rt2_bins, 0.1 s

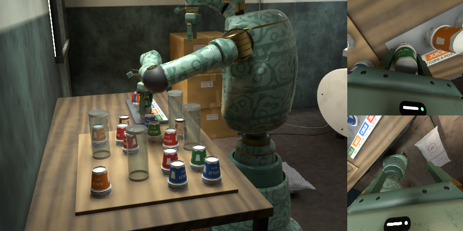R 350 -264 327, 0 0 -100, 0 -100 0, 110. L 471 145 69, 17 -3 -98, -16 -99 0, 56. Base. Camera -35 1534 519, 25 -92 -31, -97 -26 -2

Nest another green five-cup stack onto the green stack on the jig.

0 128 128 128 128 128 128 0 128 127 127 128 128 128 96 128 128 128
